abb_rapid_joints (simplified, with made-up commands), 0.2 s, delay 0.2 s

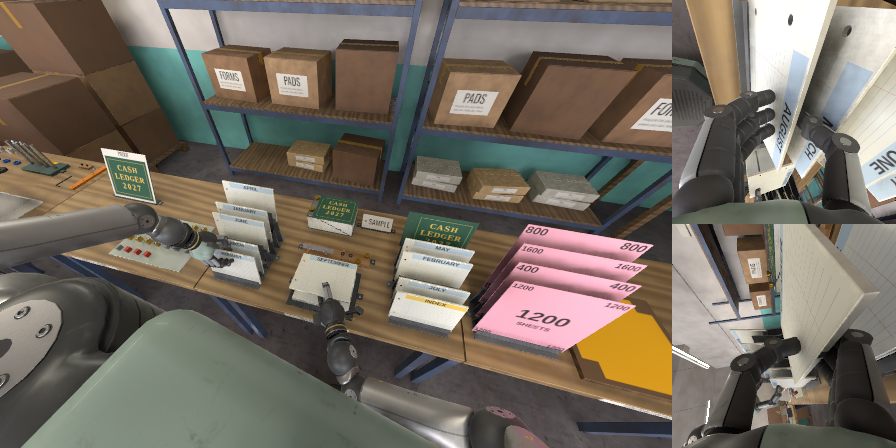R joints 26 5 -107 78 56 -21 -146, 426 212 121, 78 60 -19, -15 -12 -98, 0, tips 0 10 133, 23 27 147, 0 27 147, -23 27 147. L joints 94 102 -127 101 -36 0 -81, 375 579 146, 37 -9 -93, 91 25 34, 20, tips 0 20 145, 23 -19 146, 0 -18 147, -23 -17 146. Torso joints 936. Base. Camera 125 36 820, 61 27 -75, 41 -91 0
T_ROB_R: MoveAbsJ [25.9,4.9,-107.2,77.6,56.5,-20.6,-146.4], v10, fine, tool0;
T_ROB_R: g_MoveTo 0.0;
T_ROB_R: Set_thumb [0.0,9.6,132.9];
T_ROB_R: Set_index [23.0,27.0,146.9];
T_ROB_R: Set_middle [0.0,27.0,146.6];
T_ROB_R: Set_ring [-23.0,27.0,146.7];
T_ROB_L: MoveAbsJ [93.6,102.2,-126.7,101.2,-36.1,-0.3,-80.7], v10, fine, tool0;
T_ROB_L: g_MoveTo 20.1;
T_ROB_L: Set_thumb [0.0,19.6,144.8];
T_ROB_L: Set_index [23.0,-18.6,146.4];
T_ROB_L: Set_middle [0.0,-18.1,146.6];
T_ROB_L: Set_ring [-23.0,-17.4,146.1];
Set_torso [935.6];
Set_base [0.0,0.0,0.0];

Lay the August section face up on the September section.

T_ROB_R: MoveAbsJ [25.6,4.7,-107.3,77.1,56.6,-20.3,-146.2], v10, fine, tool0;
T_ROB_R: Set_thumb [0.0,20.3,124.3];
T_ROB_R: Set_index [23.0,14.1,143.4];
T_ROB_R: Set_middle [0.0,15.2,143.7];
T_ROB_R: Set_ring [-23.0,15.5,143.8];
T_ROB_L: MoveAbsJ [93.3,102.0,-127.3,101.2,-35.1,-0.3,-80.6], v20, fine, tool0;
T_ROB_L: g_MoveTo 19.8;
T_ROB_L: Set_index [23.0,-19.2,146.3];
T_ROB_L: Set_middle [0.0,-17.4,146.7];
T_ROB_L: Set_ring [-23.0,-17.6,146.2];
Set_base [-0.1,0.0,0.0];
